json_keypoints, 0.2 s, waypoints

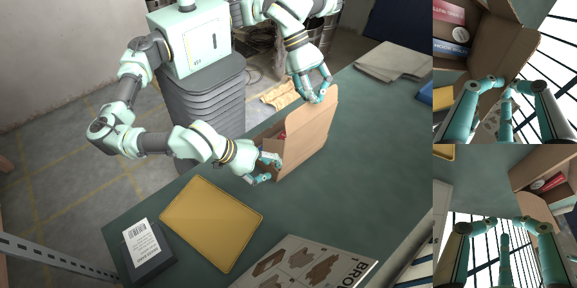R 625 -154 955, 35 64 -69, -38 77 52, 30, tips 0 -23 147, 20 12 147, -20 12 147. L 592 40 1062, 60 0 -80, 41 86 30, 0, tips 0 9 143, 8 -5 143, -6 0 141. Base. Camera 838 -431 1503, -54 31 -78, 59 80 -10
{"right": {"points": [582.9, -230.3, 1037.2, 634.4, -173.2, 941.6, 615.2, -134.6, 967.7], "thumb": [0.0, -23.3, 146.8], "index": [19.9, 11.6, 146.8], "middle": [-20.2, 11.6, 146.5]}, "left": {"points": [520.7, 40.0, 1158.7, 596.6, 48.7, 1065.6, 588.2, 31.2, 1059.4], "thumb": [0.0, 9.1, 143.2], "index": [8.0, -4.6, 143.0], "middle": [-6.2, -0.1, 141.3]}, "base": [0.0, 0.0, 0.000]}

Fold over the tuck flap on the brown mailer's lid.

{"right": {"points": [583.2, -230.2, 1036.9, 634.7, -173.1, 941.3, 615.5, -134.4, 967.5], "thumb": [0.0, -23.1, 147.0], "index": [20.1, 11.8, 146.9], "middle": [-20.4, 10.9, 146.7]}, "left": {"points": [496.8, 40.1, 1127.2, 592.6, 56.1, 1054.2, 579.6, 23.1, 1039.9], "thumb": [0.0, -9.6, 130.2], "index": [-18.8, 11.0, 121.0], "middle": [17.2, 10.3, 121.9]}, "base": [0.1, 0.0, 0.000]}
